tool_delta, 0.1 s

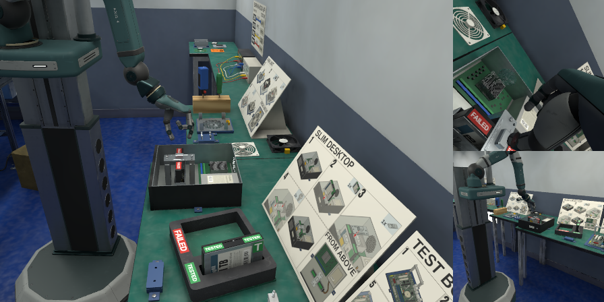R -136 488 1018, 9 97 -24, 99 -7 11, 25, tips 15 19 124, 15 74 125, 6 44 74. Base. Camera 661, 1 47 88, 100 -2 0

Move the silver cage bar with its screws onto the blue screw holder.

R494494507507500496491t500502500i500499500m500500501
